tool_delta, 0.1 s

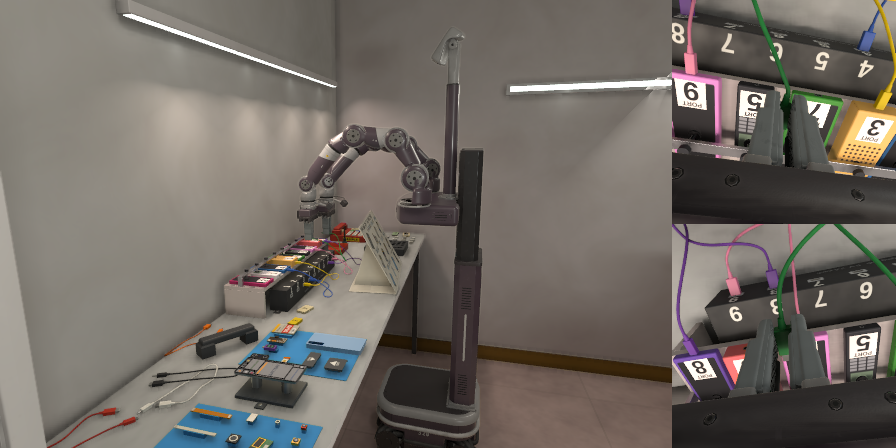R -45 412 1869, -1 100 0, -30 0 -95, 14. L -118 412 1763, 0 100 1, -29 1 -96, 10. Base. Camera 1408, 0 20 98, 100 1 0

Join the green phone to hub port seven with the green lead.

R500500500500500500486 L500500500500500500490 B504512500
